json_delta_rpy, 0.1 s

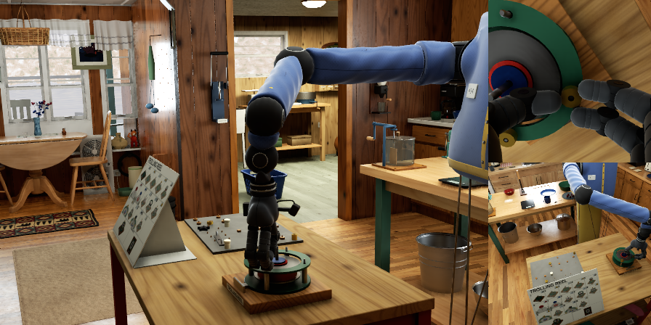R 799 167 936, -2 -3 -100, 46 89 -4, 12, tips 0 -20 158, 15 18 159, -15 12 157. Base. Camera 1013 1395 1396, -13 -98 -17, -99 14 -3

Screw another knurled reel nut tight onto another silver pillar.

{"arm": {"position": {"x": 0.6, "y": 0.4, "z": -0.5}, "rotation": {"roll": 0.1, "pitch": -0.4, "yaw": 10.9}, "grip": 0.09}}
